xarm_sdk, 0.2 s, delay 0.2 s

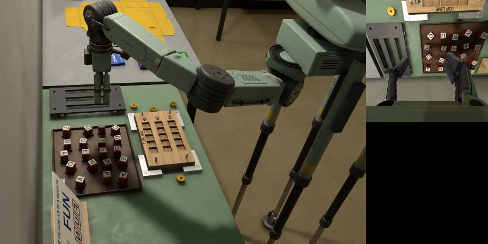R 767 -124 182, 0 0 -100, 5 100 0, 84. Base. Camera 881 838 879, -30 -71 -63, -95 28 14
arm.set_servo_cartesian([766.8, -123.5, 182.5, 179.9, -0.1, 177.0])
arm.set_gripper_position(598)
base.move(0.0, 0.0, 0.0)

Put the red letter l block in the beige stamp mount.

arm.set_servo_cartesian([766.6, -122.5, 135.5, 179.9, 0.0, 174.1])
arm.set_gripper_position(199)
base.move(-0.1, -0.1, 0.0)
